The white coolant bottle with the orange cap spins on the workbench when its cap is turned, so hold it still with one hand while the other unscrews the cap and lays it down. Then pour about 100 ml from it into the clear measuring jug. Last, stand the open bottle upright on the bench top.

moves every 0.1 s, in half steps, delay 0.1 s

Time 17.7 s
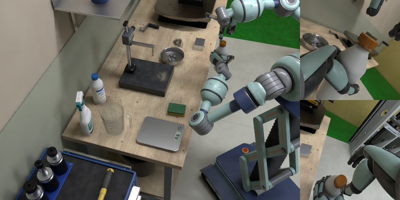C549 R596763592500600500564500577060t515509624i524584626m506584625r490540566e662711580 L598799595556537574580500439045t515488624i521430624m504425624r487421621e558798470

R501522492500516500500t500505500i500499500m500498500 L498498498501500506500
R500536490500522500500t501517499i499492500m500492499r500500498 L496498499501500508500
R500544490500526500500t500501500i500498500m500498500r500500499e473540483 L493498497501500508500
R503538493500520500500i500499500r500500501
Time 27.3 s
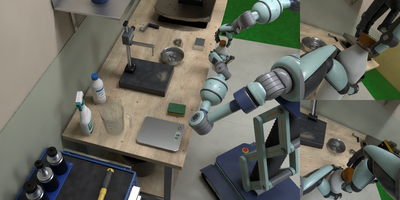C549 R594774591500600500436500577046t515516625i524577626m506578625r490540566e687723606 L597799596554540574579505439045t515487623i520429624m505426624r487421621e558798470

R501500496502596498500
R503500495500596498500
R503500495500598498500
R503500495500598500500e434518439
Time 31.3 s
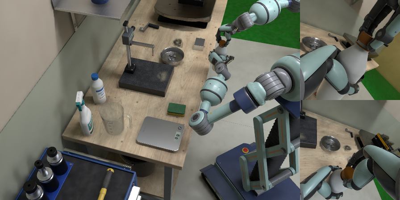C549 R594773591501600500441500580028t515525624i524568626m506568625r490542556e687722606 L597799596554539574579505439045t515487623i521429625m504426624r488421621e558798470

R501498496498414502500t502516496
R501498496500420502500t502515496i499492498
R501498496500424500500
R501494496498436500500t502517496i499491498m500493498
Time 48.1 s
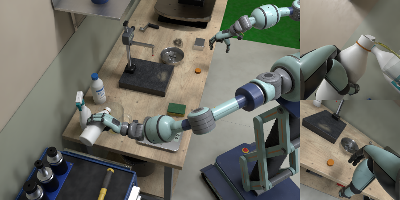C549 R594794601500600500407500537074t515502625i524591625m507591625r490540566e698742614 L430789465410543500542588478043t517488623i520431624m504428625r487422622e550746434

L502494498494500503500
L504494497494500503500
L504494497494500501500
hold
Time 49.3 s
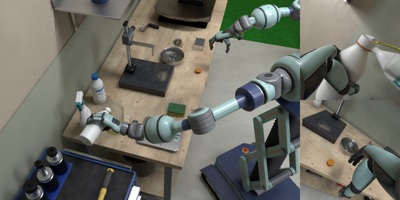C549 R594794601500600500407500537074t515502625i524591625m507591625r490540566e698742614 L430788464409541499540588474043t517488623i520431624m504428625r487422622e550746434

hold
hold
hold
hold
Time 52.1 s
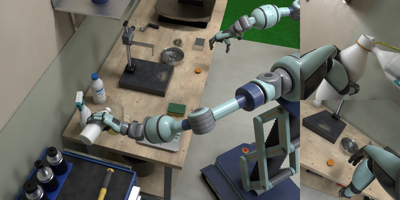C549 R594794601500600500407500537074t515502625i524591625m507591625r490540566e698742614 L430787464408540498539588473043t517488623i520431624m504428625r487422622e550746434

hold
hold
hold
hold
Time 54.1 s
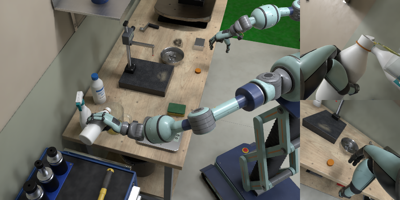C549 R594793601500600500407500537074t515502625i524591625m507591625r490540566e698742614 L430787464408540498539588473043t517488623i520431624m504428625r487422622e550746434

hold
hold
hold
hold
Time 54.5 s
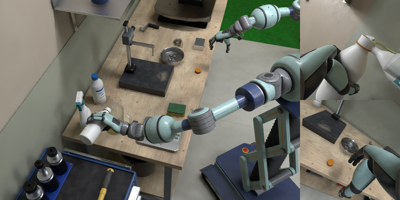C549 R594793601500600500407500537074t515502625i524591625m507591625r490540566e698742614 L430787464408540498539588473043t517488623i520431624m504428625r487422622e550746434

hold
hold
hold
hold
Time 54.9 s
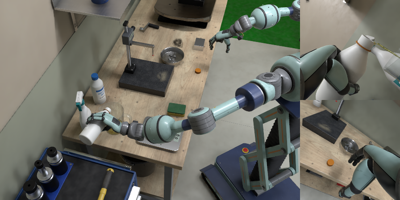C549 R594793601500600500407500537074t515502625i524591625m507591625r490540566e698742614 L430787464408540498539588473043t517488623i520431624m504428625r487422622e550746434

hold
hold
hold
hold
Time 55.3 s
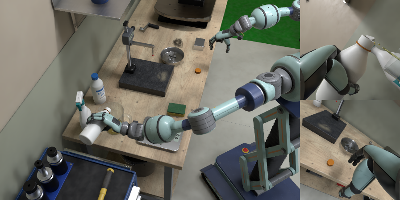C549 R594793601500600500407500537074t515502625i524591625m507591625r490540566e698742614 L430787464408540498539588473043t517488623i520431624m504428625r487422622e550746434

hold
hold
L502498498502500500500
L502504498513500494500
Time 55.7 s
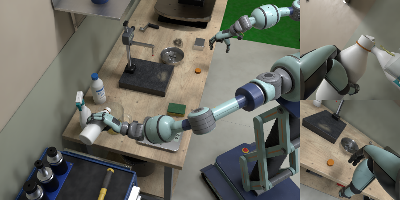C549 R594793601500600500407500537074t515502625i524591625m507591625r490540566e698742614 L430787464408540498539588473043t517488623i520431624m504428625r487422622e550746434

L502512498525500490500
L504516497530500486500
L504516497530500486500
L504508499524500488500
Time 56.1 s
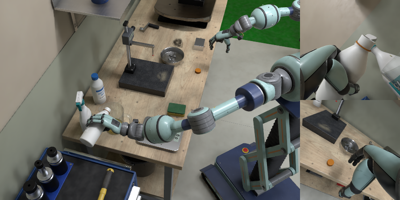C549 R594793601500600500407499537074t515502625i524591625m507591625r490540566e698742614 L430790465411545503544588484043t517488623i520431624m504428625r487422622e550746435

L504500501517500491500
L504496499509500496500
hold
hold
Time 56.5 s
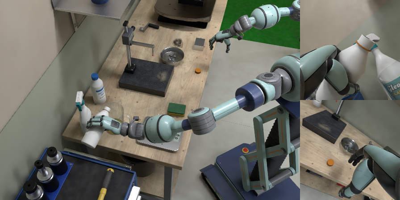C549 R594793601500600500407500537074t515502625i524591625m507591625r490540566e698742614 L430792466415551512551586499043t517488623i520431624m504428625r487422622e550746434

hold
hold
hold
hold
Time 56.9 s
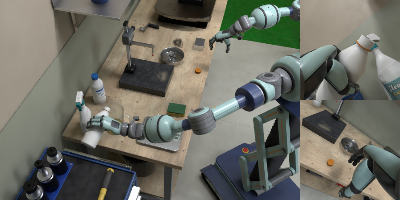C549 R594794601500600500407500537074t515502625i524591625m507591625r490540566e698742614 L430792465415551512551586499043t517488623i520431624m504428625r487422622e550746434

hold
hold
L501496496489500504500
L501492496477500510500
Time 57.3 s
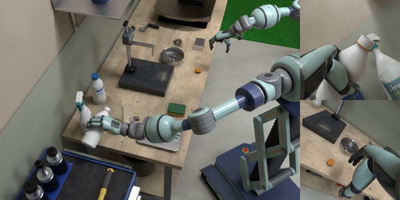C549 R594793601500600500407500537074t515502625i524591625m507591625r490540566e698742614 L430792465415551512551586499043t517488623i520431624m504428625r487422622e550746434

L501486496474500513500
L502482498472500513500
L502484498475500510500
L504486499479500510500
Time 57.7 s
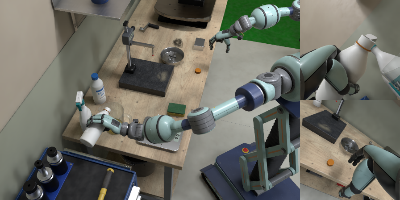C549 R594794601500600500407500537074t515502625i524591625m507591625r490540566e698742614 L430789465411545503544588482043t517488623i520431624m504428625r487422622e550746435

L504488499485500507500
L504492499489500504500
L502494498
hold
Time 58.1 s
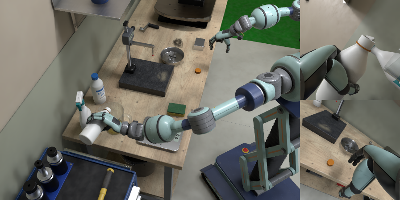C549 R594793601500600500407500537074t515502625i524591625m507591625r490540566e698742614 L430787465408540497539588472043t517488623i520431624m504428625r487422622e550746434

hold
hold
hold
hold
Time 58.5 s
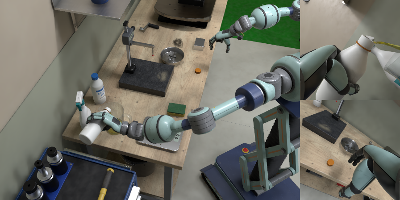C549 R594794601500600500407500537074t515502625i524591625m507591625r490540566e698742614 L430787465408539497539588471043t517488623i520431624m504428625r487422622e550746434

hold
hold
hold
L504498497502500500500
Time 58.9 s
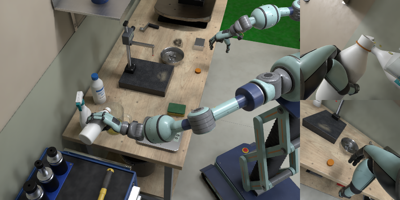C549 R594793601500600500407500537074t515502625i524591625m507591625r490540566e698742614 L430787465408539497539588471043t517488623i520431624m504428625r487422622e550746434

L504504497511500496500
L501512496523500490500
L501516496530500486500
L504516497530500486500
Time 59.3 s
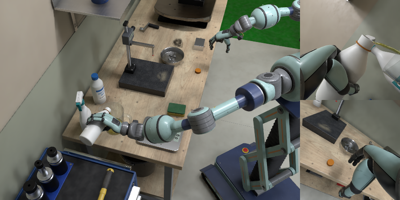C549 R594793601500600500407499537074t515502625i524591625m507591625r490540566e698742614 L430789465410543501542588479043t517488623i520431624m504428625r487422622e550746435

L504510499526500487500
L504504499522500488500
L504498499513500494500
hold
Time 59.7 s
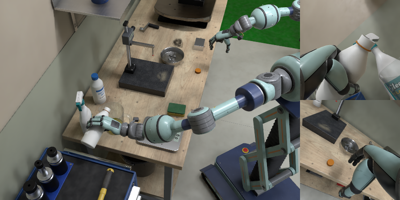C549 R594794601500600500407500537074t515502625i524591625m507591625r490540566e698742614 L430792465414551511551586497043t517488623i520431624m504428625r487422622e550746434

hold
hold
hold
hold
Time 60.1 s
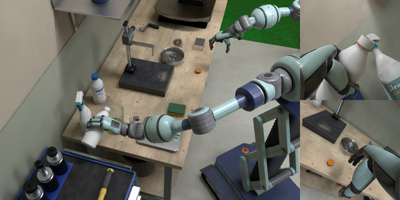C549 R594794601500600500407500537074t515502625i524591625m507591625r490540566e698742614 L430792465415551512551586498043t517488623i520431624m504428625r487422622e550746434

hold
hold
hold
hold
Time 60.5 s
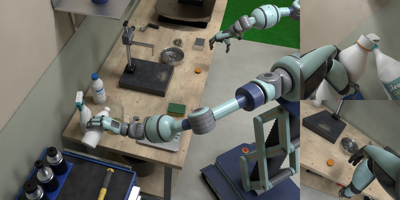C549 R594793601500600500407499537074t515502625i524591625m507591625r490540566e698742614 L430792465415551512551586498043t517488623i520431624m504428625r487422622e550746434

L502496498504500499500
L504492499509500496500
L505488503517500493500
L507486505525500490500
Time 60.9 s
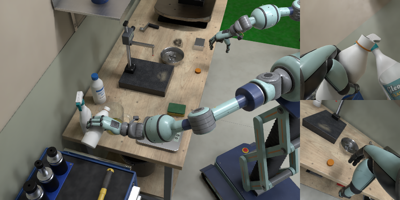C549 R594794601500600500407500537074t515502625i524591625m507591625r490540566e698742614 L430791466416552514552585501043t517488623i520431624m504428625r487422622e551746434

L507482507528498487500
L508478509532498484500
L508474509534500484500
L508470511532502486500
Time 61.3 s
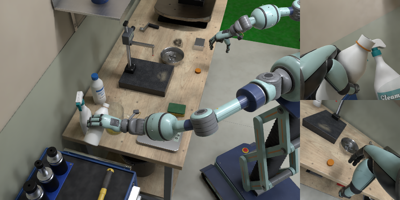C549 R594793601500600500407500537074t515502625i524591625m507591625r490540566e698742614 L432788468421556524561577519043t517488623i520431624m504428625r487422622e553744430

L508464513532500486500
L511458516534500484500
L518456521532500484500e501502496
L524456530532502486500
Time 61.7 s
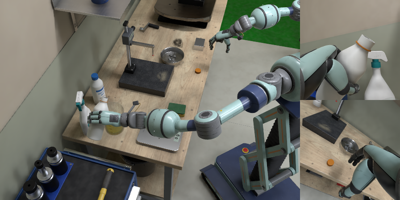C549 R594794601500600500407500537074t515502625i524591625m507591625r490540566e698742614 L433781472428557539569562537043t517488623i520431624m504428625r487422622e556742426

L527456536532502486500
L531458539532502484500
L534458545534504484500
L535460549534504484500
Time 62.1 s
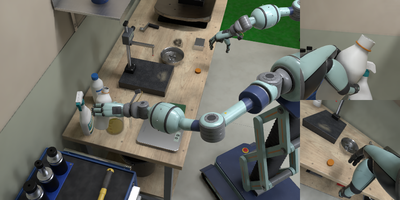C549 R594793601500600500407500537074t515502625i524591625m507591625r490540566e698742614 L439772481435554554576542549043t516488623i520431624m504428625r487422622e559740422

L536464554532500486500
L536472565532496486500
L532488580530490488500
L527506593525482490500
